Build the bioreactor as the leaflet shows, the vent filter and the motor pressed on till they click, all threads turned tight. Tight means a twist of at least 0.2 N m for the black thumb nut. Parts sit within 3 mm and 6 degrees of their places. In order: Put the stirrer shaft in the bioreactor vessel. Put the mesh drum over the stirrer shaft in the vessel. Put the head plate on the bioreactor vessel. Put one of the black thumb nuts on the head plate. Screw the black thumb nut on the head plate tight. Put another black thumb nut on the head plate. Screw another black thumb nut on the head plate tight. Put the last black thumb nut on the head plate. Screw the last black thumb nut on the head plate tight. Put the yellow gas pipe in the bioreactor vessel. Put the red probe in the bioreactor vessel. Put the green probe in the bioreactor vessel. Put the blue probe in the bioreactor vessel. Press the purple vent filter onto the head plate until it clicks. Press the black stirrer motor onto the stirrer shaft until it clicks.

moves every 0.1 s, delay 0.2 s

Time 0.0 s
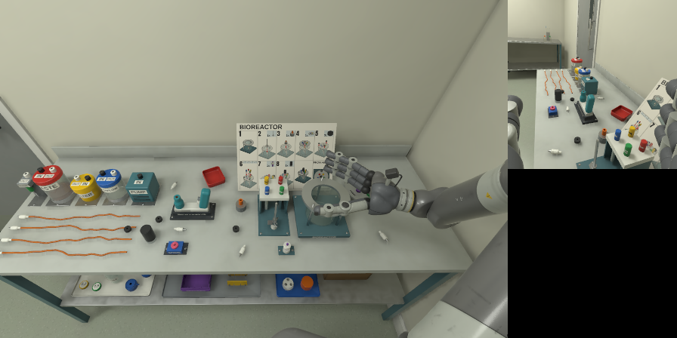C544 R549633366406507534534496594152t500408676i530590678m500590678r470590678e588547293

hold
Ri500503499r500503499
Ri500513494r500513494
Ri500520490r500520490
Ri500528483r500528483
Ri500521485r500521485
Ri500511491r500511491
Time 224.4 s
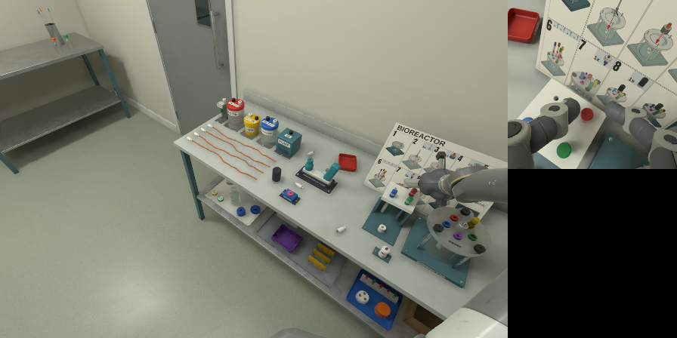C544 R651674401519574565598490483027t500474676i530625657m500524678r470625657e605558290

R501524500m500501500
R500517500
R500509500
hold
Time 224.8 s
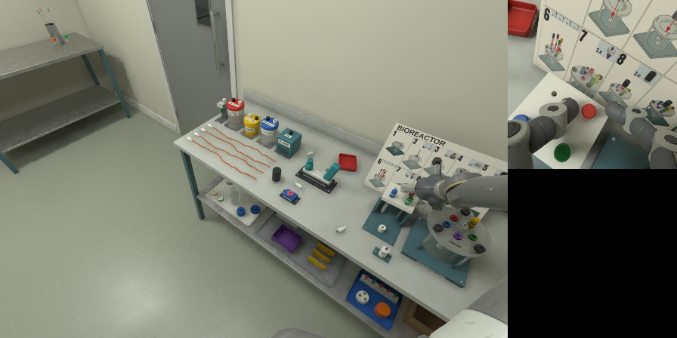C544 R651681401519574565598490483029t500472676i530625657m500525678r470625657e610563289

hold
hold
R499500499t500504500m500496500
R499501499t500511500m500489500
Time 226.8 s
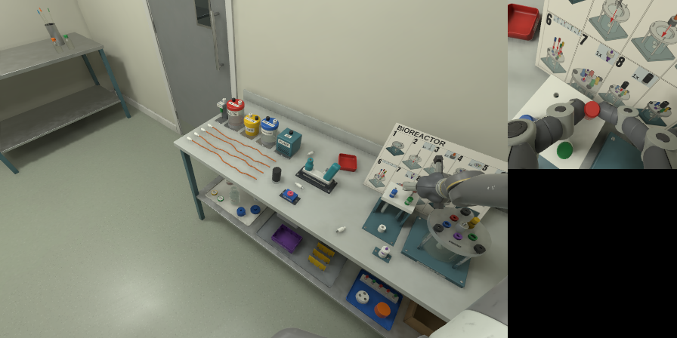C544 R650673401519574565598490483010t500481674i530599673m500515676r470599673e605557289

R501452499500499500500
R506458492500495500500
R512463483499491500500
R520468470499487500500m500456472
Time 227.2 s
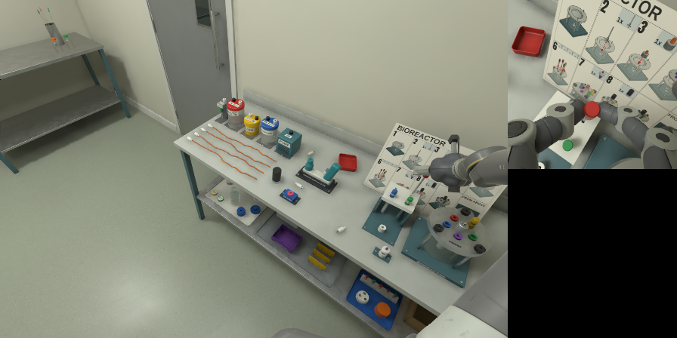C544 R651652400517574566599490486010t500481674i530595676m500515676r470595676e592546287

R526473461500483500500t500530484
R530481455500482501500
R530489454500482501500
R525498461500485501500
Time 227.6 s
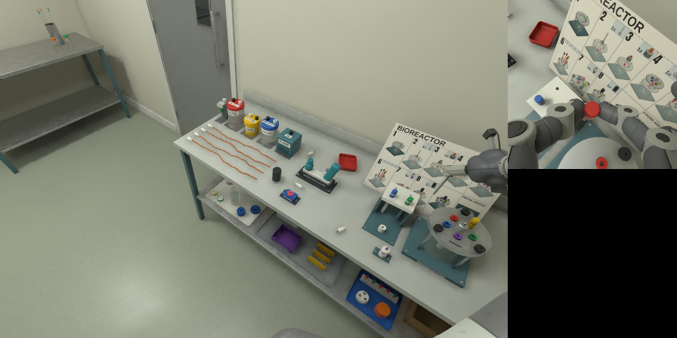C544 R659641387504574567599490506010t500481674i530595676m500515676r470595676e594544279

R521506469500490501500
R513514482500494500500
R505517492501497500500
R501511498
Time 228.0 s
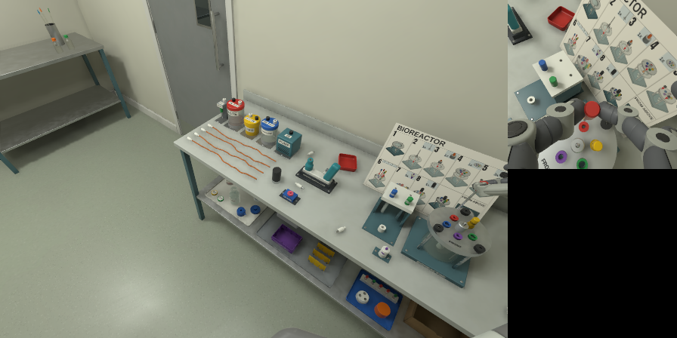C544 R669641371491574566597490524010t500481674i530595676m500515676r470595676e603548271

hold
R500500500499500500500
hold
hold
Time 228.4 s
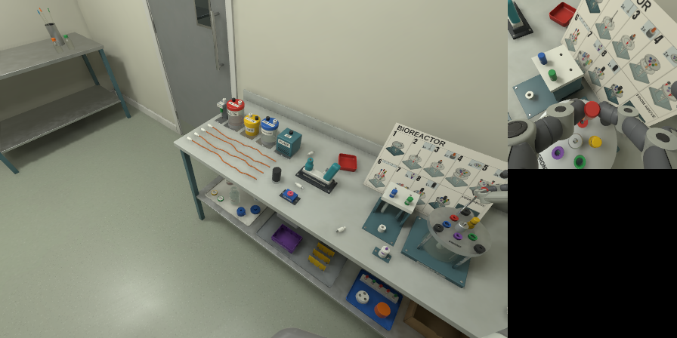C544 R670645370489574567596490526010t500481674i530595676m500515676r470595676e606550270

R499504501498500500500
R499508501497500500500
R499509502498500500500
R500507501
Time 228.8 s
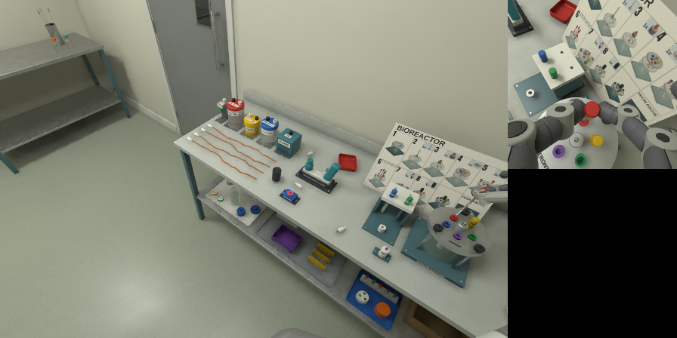C544 R670646370489575565596491526010t500481674i530595676m500515676r470595676e606551271

R500507499
R500508499
R500505500
hold
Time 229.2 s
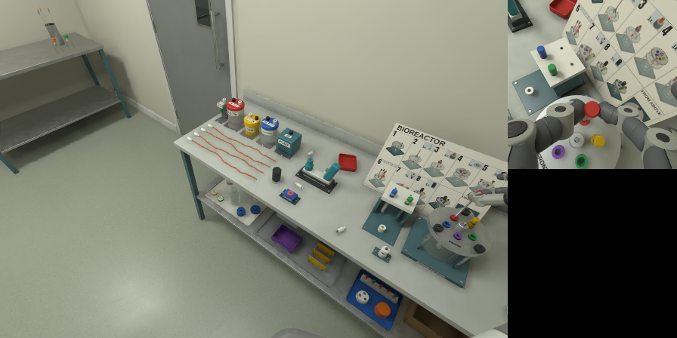C544 R670650370489576564596491526010t500481674i530595676m500515676r470595676e607552272

hold
hold
R500509500
R500518500
R500527500
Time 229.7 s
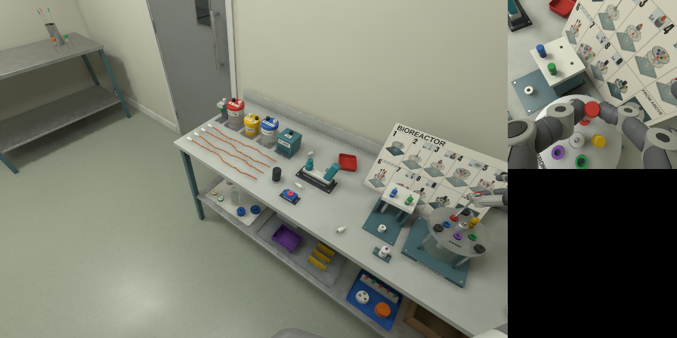C544 R670651370489576564596491526010t500481674i530595676m500515676r470595676e608552272

R500532500
R499534500
R500531500
R500524500
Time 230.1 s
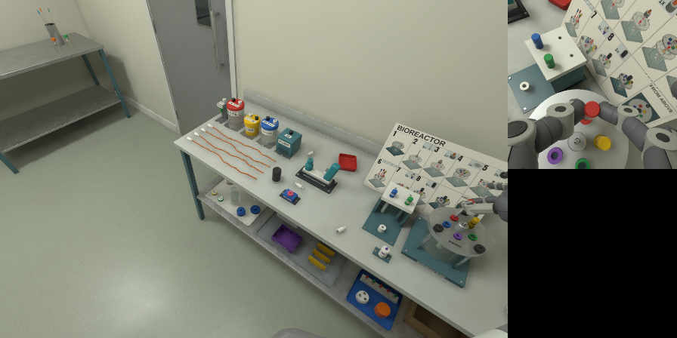C544 R670664370489576564596491526010t500481674i530595676m500515676r470595676e614559273

R500517500
R500510500
R500505500
hold
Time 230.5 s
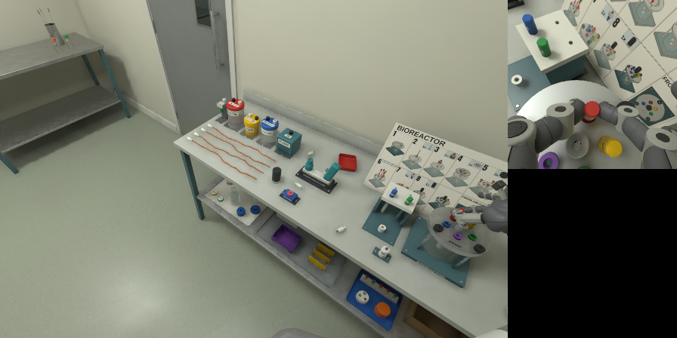C544 R670673370489576564596492527010t500481674i530595676m500515676r470595676e617562274

hold
R500500500t500516493m500475489
R500499500t500499500m500499500
Rt500498500m500501500
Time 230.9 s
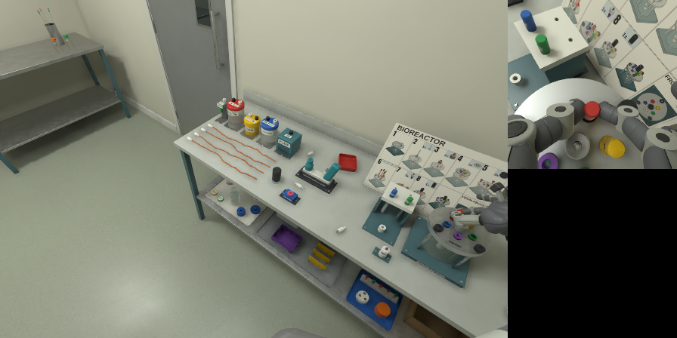C544 R670674370489576564596491526010t500481674i530595676m500515676r470595676e617563274

R500497500t500498500m500502500
R500490500t500497500m500503500
R499484500t500497500
R496481502500499500500
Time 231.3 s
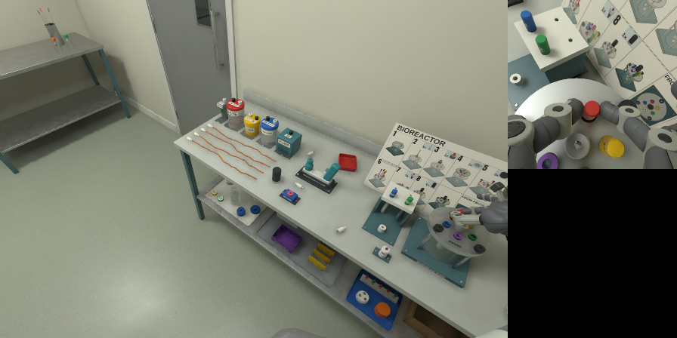C544 R670674370489576564596491526016t500478675i530595676m500517677r470595676e617563273

R492482506i500514493m500504500r500514493
R484486514500499500500t500498500i500520489m500504500r500517491
R474491521501498500500t500498501i500523486m500504501r500520487
R466497528501497500500r500515490
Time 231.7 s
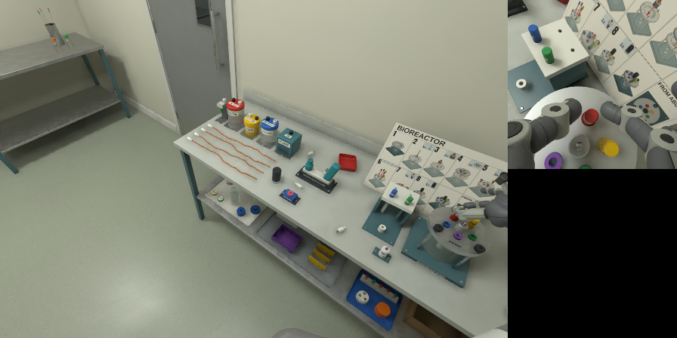C544 R667665372489576564596491527022t500476675i530602673m500521677r470602673e612557274

R462505531501496500500i500510492r500513490
R463511530502496500500i500506495m500501500
R467517526502497500500i500504496r500505496
R478520517501498500500
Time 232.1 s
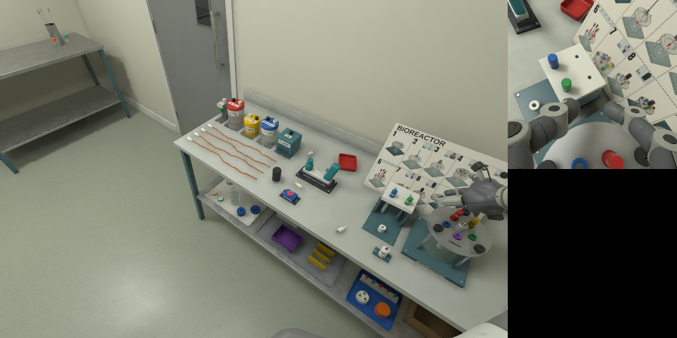C544 R652665385486575564594491532027t500474676i530621660m500524678r470621660e609557279

R487520510i500501498
R495512504i500503497
Ri500503497
Ri500503497
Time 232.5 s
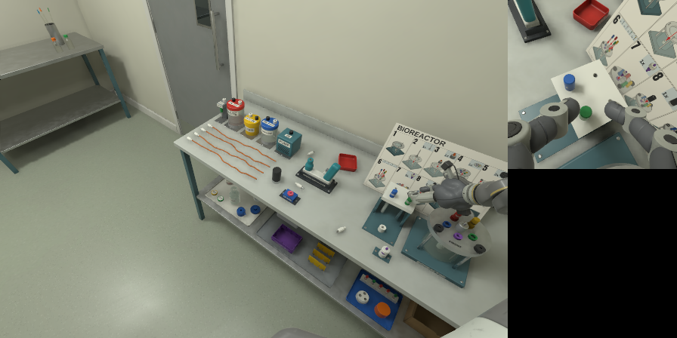C544 R644673391484574565593490534027t500474676i530620661m500524678r470625657e611560282

hold
R500502500t500499500i500503497m500501500
R500511500i500506494
R500520500
